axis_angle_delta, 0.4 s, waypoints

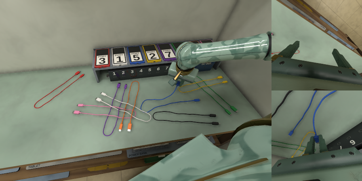R 398 -424 899, 14 -22 -97, 83 55 -1, 15. L 425 362 986, 26 1 -97, 0 100 1, 110. Base. Head -29 52. Camera 132 -36 1369, 54 -30 -78, -48 -88 0

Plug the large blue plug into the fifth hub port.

right position: 6.5 5.7 -0.3; rotation: 0.02 0.00 1.00 28.8; gripper: 0.0
left position: 0.0 0.0 0.0
base: 0.0 0.0 0.0
head: 0.1 0.0
